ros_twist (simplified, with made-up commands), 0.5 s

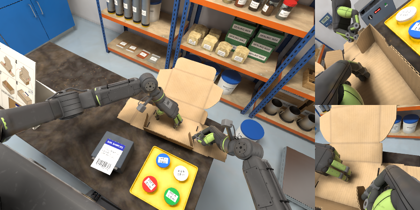R 464 -221 57, -29 69 -66, 94 6 -34, 0, tips 21 44 80, 17 49 125, 6 44 74, -10 40 66, -22 39 60. L 505 -82 17, 1 -1 -100, -7 100 -1, 72, tips 15 -3 124, 24 -91 125, 6 -91 125, -10 -40 66, -21 -39 60. Base. Camera 100 -181 702, 55 21 -81, 45 -89 7

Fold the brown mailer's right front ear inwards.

right_twist: {linear: {x: -0.041, y: 0.046, z: -0.028}, angular: {x: 0.00, y: 0.00, z: 0.00}}
right_gripper: {position: 0.000}
right_thumb: {thumb_x: 0.000, thumb_y: 0.000, thumb_z: 0.000}
right_index: {index_x: 0.000, index_y: 0.000, index_z: 0.000}
right_middle: {middle_x: 0.000, middle_y: 0.000, middle_z: 0.000}
right_ring: {ring_x: 0.000, ring_y: 0.000, ring_z: 0.000}
right_little: {little_x: 0.000, little_y: 0.000, little_z: 0.000}
left_twist: {linear: {x: 0.000, y: 0.000, z: 0.000}, angular: {x: 0.00, y: 0.00, z: 0.00}}
left_gripper: {position: 0.074}
left_thumb: {thumb_x: 0.000, thumb_y: 0.002, thumb_z: 0.000}
left_index: {index_x: 0.000, index_y: 0.000, index_z: 0.000}
left_middle: {middle_x: 0.000, middle_y: 0.000, middle_z: 0.000}
left_ring: {ring_x: 0.000, ring_y: 0.000, ring_z: 0.000}
left_little: {little_x: 0.000, little_y: 0.000, little_z: 0.000}
cmd_vel: {linear: {x: 0.000, y: 0.000}, angular: {z: 0.000}}
